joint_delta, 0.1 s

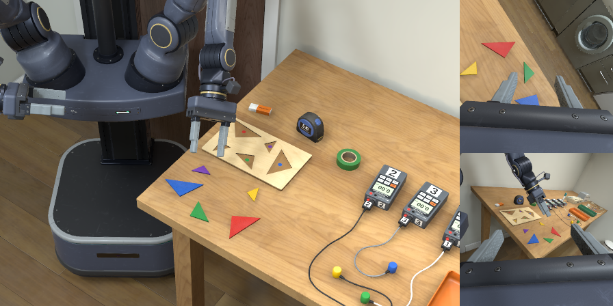R joints -6 28 -9 97 63 82 32, 451 -34 257, -11 98 -19, 89 18 41, 110. L joints 59 6 42 126 115 3 63, 484 305 141, 77 -10 -63, 22 -88 41, 60. Torso joints 414. Camera 1767 343 1434, -70 1 -71, 0 100 1

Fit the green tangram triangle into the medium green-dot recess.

R500501500499500500500500 L591631689421475326497489
